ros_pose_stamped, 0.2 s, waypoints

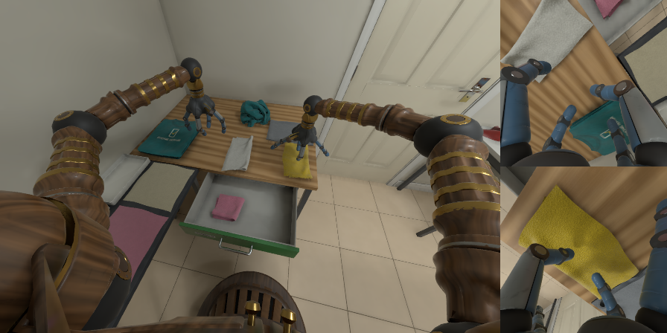R 811 -127 832, -1 0 -100, 100 0 -1, 56, tips 0 -38 179, 146 0 157, 0 38 178, -146 0 157. L 775 371 952, -1 -1 -100, -100 -5 1, 45, tips 0 30 179, 90 0 179, 0 -34 179, -91 0 179. Base. Head 11 49. Camera 115 16 1483, 64 12 -76, 18 -98 0
right_pose: {position: {x: 0.8110, y: -0.1272, z: 0.8317}, orientation: {x: -0.708, y: -0.707, z: 0.004, w: 0.004}}
right_gripper: {position: 0.0562}
right_thumb: {thumb_x: 0.0000, thumb_y: -0.0379, thumb_z: 0.1787}
right_index: {index_x: 0.1461, index_y: 0.0000, index_z: 0.1572}
right_middle: {middle_x: -0.0003, middle_y: 0.0380, middle_z: 0.1785}
right_ring: {ring_x: -0.1461, ring_y: 0.0000, ring_z: 0.1573}
left_pose: {position: {x: 0.7750, y: 0.3714, z: 0.9522}, orientation: {x: 0.724, y: -0.690, z: 0.001, w: 0.005}}
left_gripper: {position: 0.0450}
left_thumb: {thumb_x: 0.0000, thumb_y: 0.0302, thumb_z: 0.1788}
left_index: {index_x: 0.0905, index_y: -0.0001, index_z: 0.1789}
left_middle: {middle_x: 0.0004, middle_y: -0.0344, middle_z: 0.1785}
left_ring: {ring_x: -0.0905, ring_y: -0.0001, ring_z: 0.1794}
base: {forward: 0.0000, left: 0.0000, turn_left: 0.000}
head: {pan: 0.184, tilt: 0.855}

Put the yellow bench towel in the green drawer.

right_pose: {position: {x: 0.8145, y: -0.1249, z: 0.8300}, orientation: {x: -0.708, y: -0.707, z: 0.002, w: 0.002}}
right_thumb: {thumb_x: 0.0000, thumb_y: -0.0380, thumb_z: 0.1787}
right_index: {index_x: 0.1456, index_y: 0.0000, index_z: 0.1580}
right_middle: {middle_x: -0.0003, middle_y: 0.0381, middle_z: 0.1784}
right_ring: {ring_x: -0.1471, ring_y: 0.0000, ring_z: 0.1571}
left_pose: {position: {x: 0.7792, y: 0.3794, z: 0.9538}, orientation: {x: 0.719, y: -0.695, z: -0.001, w: 0.000}}
left_gripper: {position: 0.0453}
left_thumb: {thumb_x: 0.0000, thumb_y: 0.0307, thumb_z: 0.1795}
left_index: {index_x: 0.0910, index_y: -0.0001, index_z: 0.1789}
left_middle: {middle_x: 0.0004, middle_y: -0.0345, middle_z: 0.1785}
left_ring: {ring_x: -0.0909, ring_y: -0.0001, ring_z: 0.1794}
base: {forward: -0.0002, left: -0.0001, turn_left: 0.000}
